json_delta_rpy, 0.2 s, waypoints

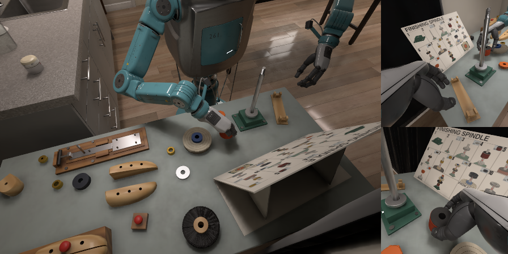R 516 -186 66, -12 44 -89, 97 26 0, 30, tips 15 15 124, 15 77 125, 6 44 68. L 481 161 131, -20 -41 -89, -90 44 0, 33, tips 15 -23 124, 23 -71 125, 7 -71 125. Base. Camera 865 -467 661, -56 22 -80, 43 90 -5

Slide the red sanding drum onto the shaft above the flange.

{"right": {"position": {"x": -2.7, "y": 9.9, "z": 51.0}, "grip": 0.16, "thumb": {"thumb_x": 0.9, "thumb_y": 13.4, "thumb_z": -1.8}, "index": {"index_x": 1.3, "index_y": -13.1, "index_z": -1.9}, "middle": {"middle_x": 0.0, "middle_y": 0.0, "middle_z": -2.6}}, "left": {"position": {"x": 0.0, "y": 0.2, "z": 0.0}, "thumb": {"thumb_x": 0.7, "thumb_y": -0.8, "thumb_z": -0.3}, "index": {"index_x": 0.0, "index_y": 0.1, "index_z": 0.0}, "middle": {"middle_x": -0.1, "middle_y": -0.7, "middle_z": -0.3}}}
